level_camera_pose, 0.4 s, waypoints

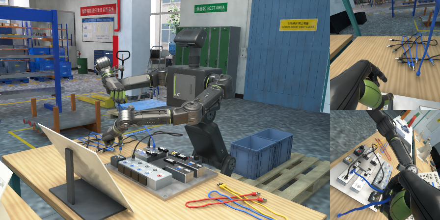R -224 321 1481, 1 100 0, 70 0 -71, 0, tips 16 40 106, 19 49 108, 6 45 63, -10 43 56, -22 42 51. L -227 502 1400, 15 87 47, 95 0 -30, 16, tips 15 -26 124, 15 -71 126, 6 -44 74, -10 -40 66, -21 -39 59. Base. Camera 612, 1 23 97, 100 -3 0
R444580620501600500570500429000t500500500i500500500m500500500r500500500l500500500 L443625600515587547595500470016t500500500i500500500m500500500r500500500l500500500 B500500500

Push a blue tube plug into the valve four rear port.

Rt502505497i502493495m500499501l501500500 Li500501499
